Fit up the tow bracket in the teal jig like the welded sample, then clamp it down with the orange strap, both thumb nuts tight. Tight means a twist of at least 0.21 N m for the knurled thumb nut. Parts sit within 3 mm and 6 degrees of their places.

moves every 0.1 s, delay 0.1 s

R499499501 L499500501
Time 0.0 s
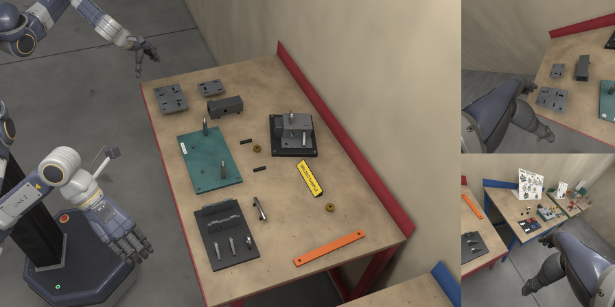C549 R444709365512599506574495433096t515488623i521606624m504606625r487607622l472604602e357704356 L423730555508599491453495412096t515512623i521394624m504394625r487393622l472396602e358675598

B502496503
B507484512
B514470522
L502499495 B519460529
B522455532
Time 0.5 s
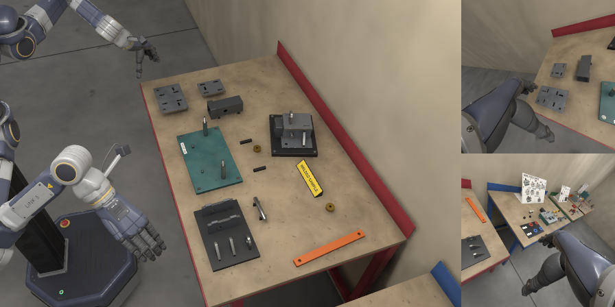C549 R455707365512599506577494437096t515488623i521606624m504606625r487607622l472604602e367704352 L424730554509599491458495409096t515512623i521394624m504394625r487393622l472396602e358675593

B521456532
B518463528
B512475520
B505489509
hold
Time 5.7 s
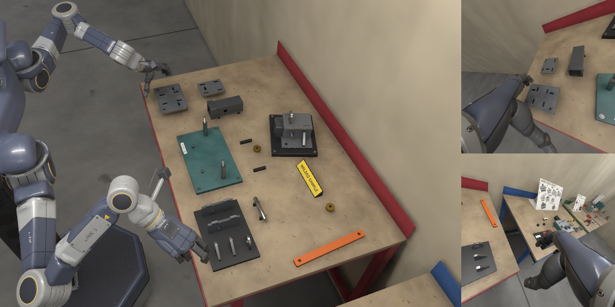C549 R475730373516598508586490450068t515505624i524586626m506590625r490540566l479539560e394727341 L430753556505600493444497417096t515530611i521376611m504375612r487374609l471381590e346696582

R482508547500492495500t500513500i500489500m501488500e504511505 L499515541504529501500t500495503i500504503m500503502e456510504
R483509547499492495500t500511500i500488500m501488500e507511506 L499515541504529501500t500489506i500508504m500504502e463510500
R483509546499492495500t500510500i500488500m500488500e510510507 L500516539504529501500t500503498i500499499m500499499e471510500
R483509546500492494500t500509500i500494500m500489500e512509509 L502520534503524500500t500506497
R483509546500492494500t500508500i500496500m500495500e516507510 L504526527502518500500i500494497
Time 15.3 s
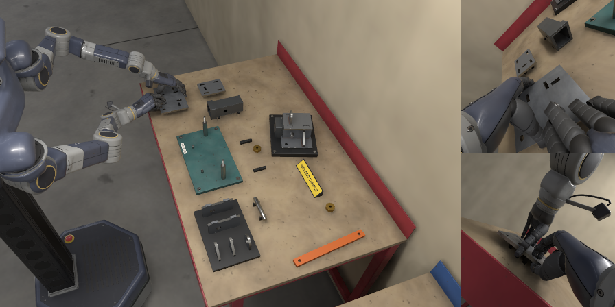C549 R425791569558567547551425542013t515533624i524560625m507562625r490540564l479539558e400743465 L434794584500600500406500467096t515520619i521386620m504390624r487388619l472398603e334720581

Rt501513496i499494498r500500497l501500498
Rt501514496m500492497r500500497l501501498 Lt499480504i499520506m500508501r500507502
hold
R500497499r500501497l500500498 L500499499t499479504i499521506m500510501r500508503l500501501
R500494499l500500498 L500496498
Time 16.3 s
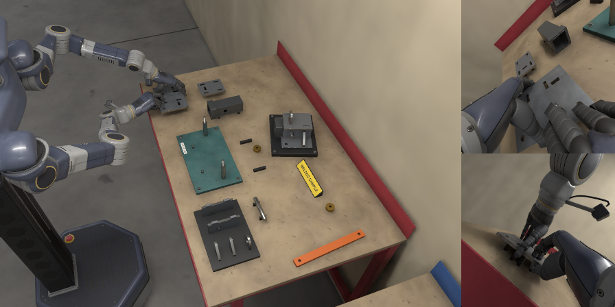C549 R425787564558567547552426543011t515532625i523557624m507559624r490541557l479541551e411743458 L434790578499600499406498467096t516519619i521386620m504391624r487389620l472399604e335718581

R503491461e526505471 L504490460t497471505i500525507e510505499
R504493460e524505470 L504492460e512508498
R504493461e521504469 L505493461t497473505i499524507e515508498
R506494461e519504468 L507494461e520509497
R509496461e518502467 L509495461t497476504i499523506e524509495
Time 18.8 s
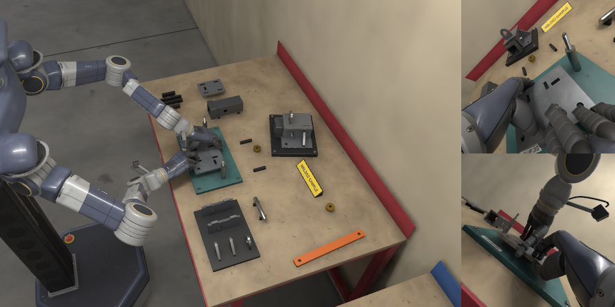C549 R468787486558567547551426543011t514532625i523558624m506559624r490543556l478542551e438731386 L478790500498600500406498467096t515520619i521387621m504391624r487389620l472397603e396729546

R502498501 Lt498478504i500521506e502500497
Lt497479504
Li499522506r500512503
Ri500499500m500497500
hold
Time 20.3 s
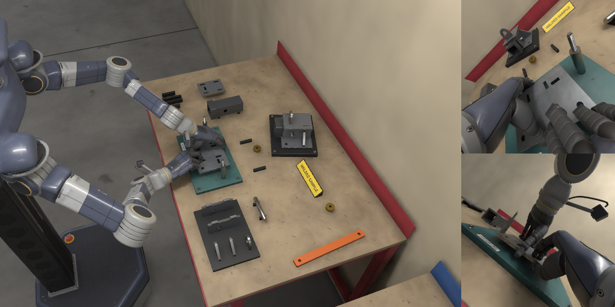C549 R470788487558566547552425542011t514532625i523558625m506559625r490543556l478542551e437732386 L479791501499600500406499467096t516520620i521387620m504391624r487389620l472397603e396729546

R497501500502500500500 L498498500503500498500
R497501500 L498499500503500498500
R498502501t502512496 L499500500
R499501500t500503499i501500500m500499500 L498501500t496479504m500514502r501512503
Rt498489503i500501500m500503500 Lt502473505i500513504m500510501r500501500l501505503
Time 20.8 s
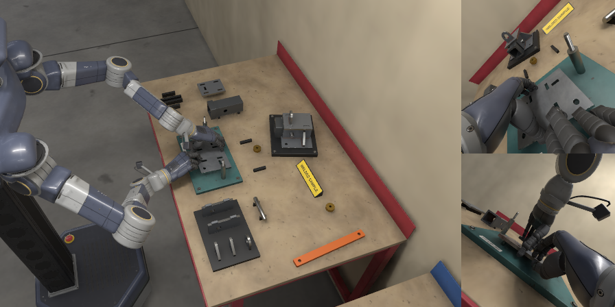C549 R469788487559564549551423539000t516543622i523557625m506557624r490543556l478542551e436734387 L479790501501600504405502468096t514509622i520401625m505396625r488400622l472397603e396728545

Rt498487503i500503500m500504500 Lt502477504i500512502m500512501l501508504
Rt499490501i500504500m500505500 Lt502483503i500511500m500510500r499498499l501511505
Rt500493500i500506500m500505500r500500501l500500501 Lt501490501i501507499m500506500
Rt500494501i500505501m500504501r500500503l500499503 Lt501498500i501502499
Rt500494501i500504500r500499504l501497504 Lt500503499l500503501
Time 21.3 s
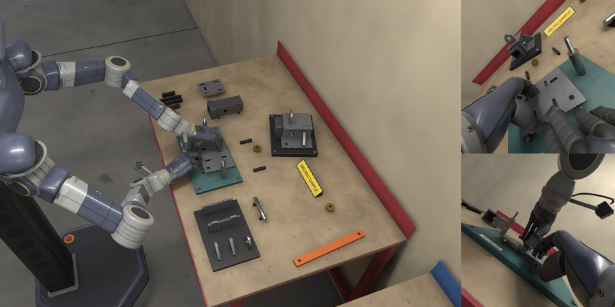C549 R469789487558565549552424539015t515532623i523561625m506563625r490543556l478542551e436734387 L479790501503600505405504468070t515494626i520411626m504409625r487400622l473408608e396729545

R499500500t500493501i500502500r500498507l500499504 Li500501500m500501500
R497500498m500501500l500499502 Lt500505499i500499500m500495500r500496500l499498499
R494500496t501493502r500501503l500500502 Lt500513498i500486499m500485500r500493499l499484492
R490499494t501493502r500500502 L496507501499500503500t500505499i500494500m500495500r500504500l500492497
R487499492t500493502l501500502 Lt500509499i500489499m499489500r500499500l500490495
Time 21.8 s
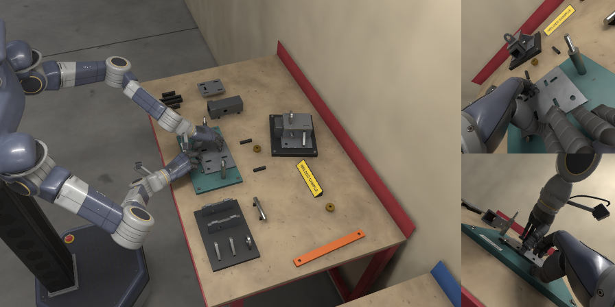C549 R468789486558565549552424539021t515530624i523565625m506566625r490541564l478539556e436734386 L479790501503600505405504468082t515502625i521406626m504404625r487396622l472406607e396729545

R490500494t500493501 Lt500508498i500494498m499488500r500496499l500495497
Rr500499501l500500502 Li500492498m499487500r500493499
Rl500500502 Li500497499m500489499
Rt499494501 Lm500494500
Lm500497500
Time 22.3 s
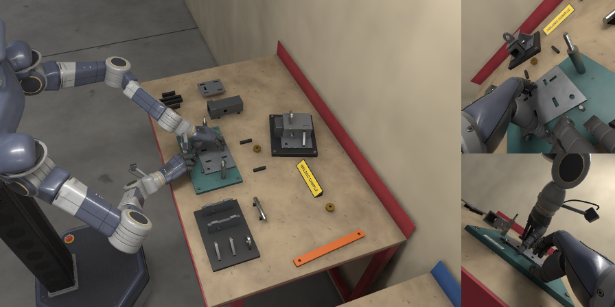C549 R464788484558565549552424539023t516528624i523565625m506566625r490540566l478539558e435735383 L479790501502600504405503468096t515514622i521392623m504389624r487392621l473398604e396729545

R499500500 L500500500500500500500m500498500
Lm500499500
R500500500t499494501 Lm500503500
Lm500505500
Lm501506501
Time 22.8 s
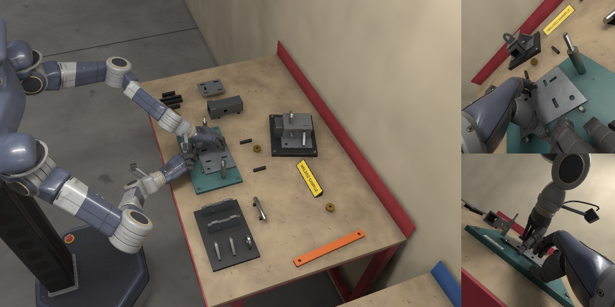C549 R464788484558565549552424539023t516527625i523565625m506566625r490540566l478539559e435734383 L480791501503600505405504468096t515514622i521393623m504387624r487392621l473398603e396729545

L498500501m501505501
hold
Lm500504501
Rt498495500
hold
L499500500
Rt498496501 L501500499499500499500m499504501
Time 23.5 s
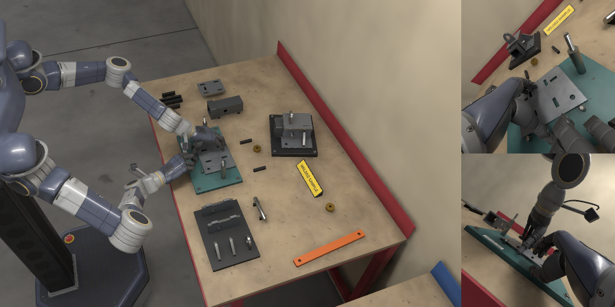C549 R464788484558565549552424539024t515527624i523565625m506566625r490540566l478539559e435734383 L479790501502600504405504468096t515514622i521393623m504392624r487392621l473398603e396729545

L503500498499500497500
L505499498499499495500
L508499498499499495500
R501500500 L509499501m501498500
R503500501t498496500 L510499503500500499500
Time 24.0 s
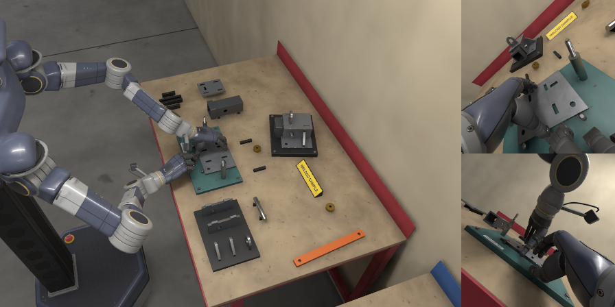C549 R464788484558565549552424539023t515527625i523565625m506566625r490540566l478539559e435734383 L483790500509600503406510467096t515514622i521393623m503395625r487392621l473397603e396730545

R506500502499500500500 L511499504m500497499
R508500502t498497500 L511499504
R510499502499500500500 L511499505t501494502
R510499503499500500500t499498501 L512499505t501491503
R510499503499499500500t500499501 L512500505t501489504
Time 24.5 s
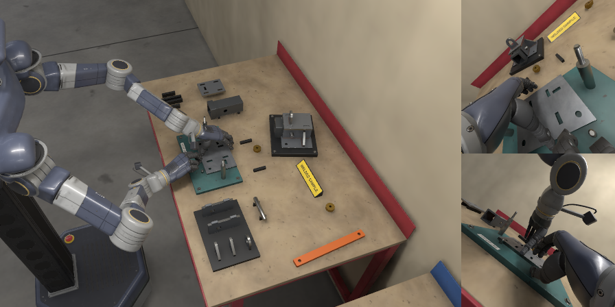C549 R469788485558566548552425540025t513525624i523565625m506566625r490540566l478539559e436733384 L489790502509600503406509467096t515521619i521393623m504392624r487392621l473397603e398730542

R510499503499499500500 L511501505t501489503
R509499503499500500500t501500500 L508501504e504497495
R509499503 L505502503t501496501e503498496
R509499503 L502502502500500500500t500501500e502499497
R509499503t501501499 L500502501499500501500t500503499
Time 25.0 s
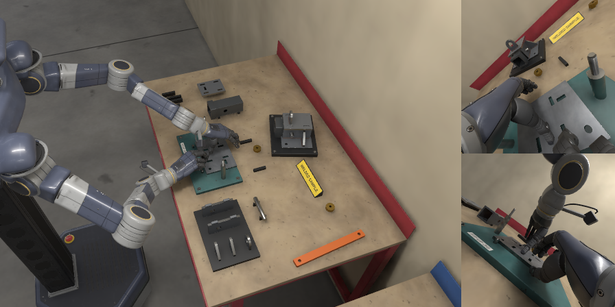C549 R474788486558567547552425542025t514526625i523565625m506566625r490540566l478539559e437732385 L494790504508600503406509467096t515515620i521393623m504392624r487392621l473397603e400728539

R510500503t501502499e504496506 L499502500499500502500
R510500503 L498502500499500503500t500501500
R510500503t500503500 L498502500499500503500
R511500504 L499501500499500503500
R511500504t500504500 L499501500499500503500
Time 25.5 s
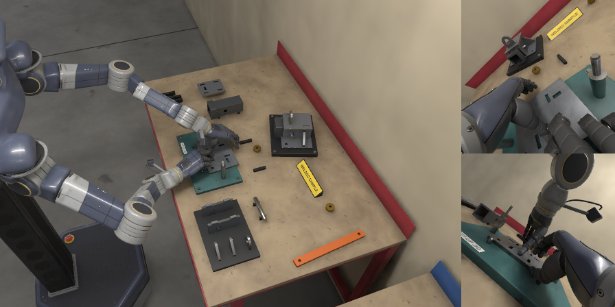C549 R480788488557567547552426542025t515525624i523565625m506566625r490540566l478539559e438730387 L493791504503600501406503467096t515517619i521393623m504392624r487392621l473397603e401727538

R510501503 L499501501499500504500
R507500503t500504500 L498501501499500504500
R504500502t500504500 L498500500499500503500
R502500502 L499500500499500502500t500498502
L499500499499500502500t500497503
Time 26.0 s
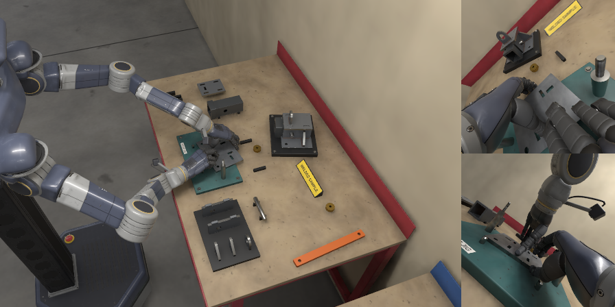C549 R484788489557567547552426542023t515527625i523565625m506566625r490540566l478539559e439730389 L493791504496600499406496467096t515517620i521391623m504392624r487392621l473397603e402727536

Rt500503499 Li501503501
L498501500i501504502
Lt500498500
Li501505502
Rt501504499 Li501506502
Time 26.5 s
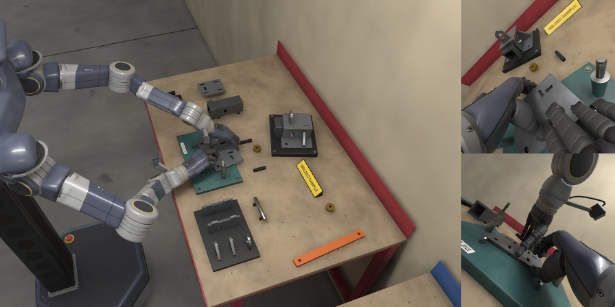C549 R484788489557567547552426542023t514527624i523565625m506566625r490540566l478539559e439730389 L493791504494600498406494467096t515514622i521390622m504392624r487392621l472396603e402727535

Li501506502
Lt500499501i501507503
hold
hold
Li501508503
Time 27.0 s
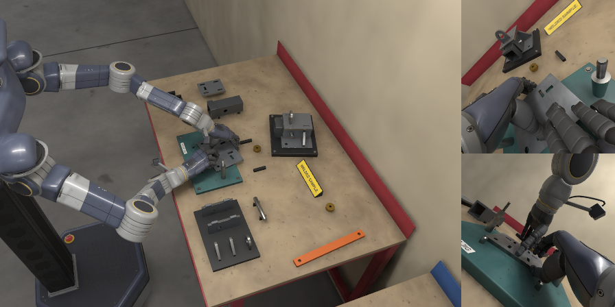C549 R484788489557567547552426542023t515527624i523565625m506566625r490540566l478539559e439730389 L493791504495600498406494466096t515513623i521391623m504392624r487392621l472396602e402727535

hold
Rt502504500 Li501508503
Li501508503
hold
Li501509502
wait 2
Lt500499500i500509503
hold
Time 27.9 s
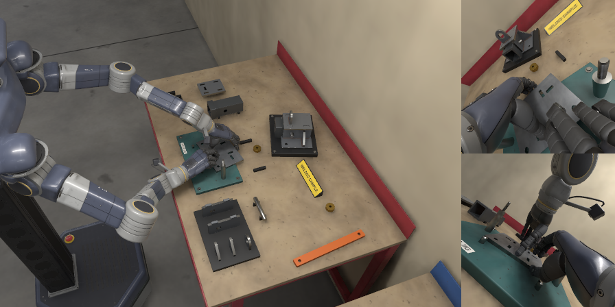C549 R484788489557567547552426542023t515528625i523565625m506566625r490540566l478539559e439730389 L493791504494600498406494466096t515514623i521392623m504392624r487392621l472396602e402727535

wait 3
Rt501504499 Li500510503
hold
Li501511504
hold
L497500499
R498499501 L498498499
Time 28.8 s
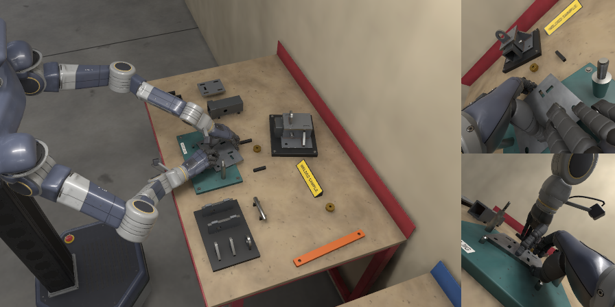C549 R484788489557567547552426542023t515527624i523565625m506566625r490540566l478539559e439730389 L493791504495600498406494466096t515514622i521392623m504392624r487392621l472396602e402727535

R497498502500500499500t502504499 L498494500i500511503
R494498504 L497485502t500501500
R492498506 L495476506500501499500i500508502
R491499509 L494469512i500498499e496487516
R490499513t499498501 L494465515501500498500i500492498e495484518
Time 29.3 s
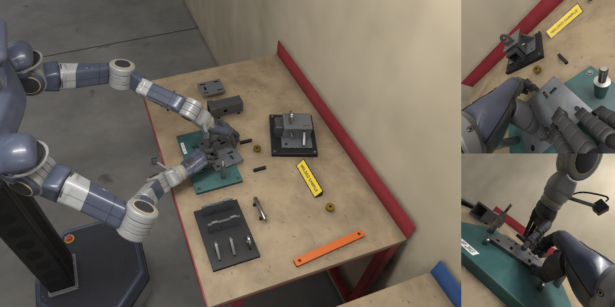C549 R482788490558567547552425542020t516531624i523565625m506566625r490540566l478539559e439731390 L493785505495600498406495467096t515514622i521403626m504392624r487392621l472396602e402725538

R490500514t499497501 L494464516501500497500i500491497e495485518
R490500514 L493466515
R491499514t499498500e502502514 L494472512500500499500
R491499514 L496480508501500499500
R495500511 L497489504
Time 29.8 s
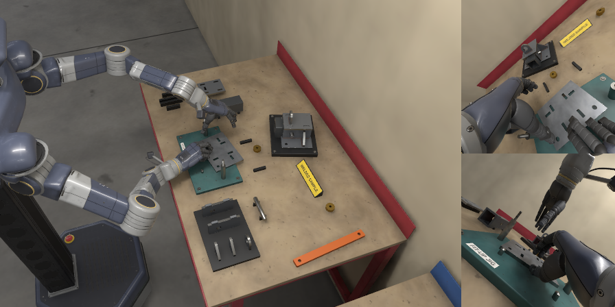C549 R477788498558567547552425542022t516528624i523565625m506566625r490540566l478539559e439733396 L490767513499600499406499467096t515514622i522393623m504392624r487392621l472396602e398717548

R500500508
R503499507
R504499506
R505500506
R506500507t501503500
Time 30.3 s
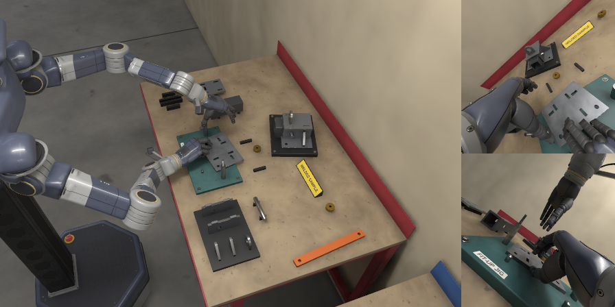C549 R477788503558567547552425542025t514525624i523565625m506566625r490540566l478539559e439734400 L489764514499600500406499467096t515514622i522393623m504392624r487392621l472396602e398716549

R507500507
R507500507
R505500506t500504500
R503500504
R502499500
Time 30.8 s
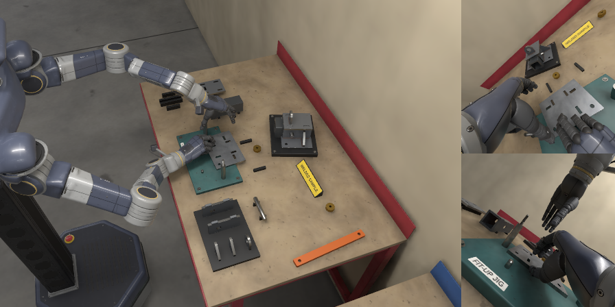C549 R480788506558567547552426542024t515526625i523565625m506566625r490540566l478539559e440734403 L489764514499600500406499467096t515514622i522393623m504392624r487392621l472396602e398716549

R500499495 L499500499
R501499490t500503499 L499505499
R502499486e501495489 L499511497
R503499484e502493489 L500518496
R504499484t499498500 L500524496
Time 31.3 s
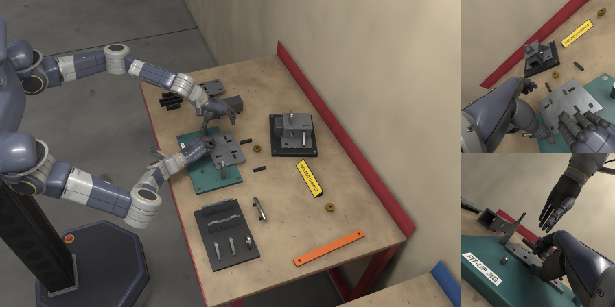C549 R481788503558567547552425542020t516530624i523565625m506566625r490540566l478539559e440733400 L490767514499600500406499467096t515514622i522393623m504392624r487392621l472396602e398717548

R504500487 L499526496
R503499491 L499525495e500510494
R501499495 L500524496e501509493
Rt500499500 L500524497e500510493
L499519498
